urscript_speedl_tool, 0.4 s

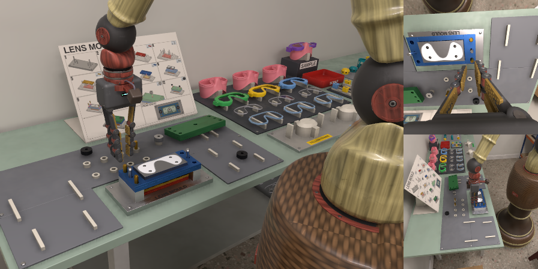R -170 465 810, 0 100 0, -80 0 -60, 20. Base. Camera 573, 2 46 89, 100 -4 0

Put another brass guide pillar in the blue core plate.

speedl(in_tool([-0.201, -0.082, 0.049, 0.00, 0.01, 0.00]), a=5)
rq_move(209)
set_base([0.000, 0.000, 0.000])
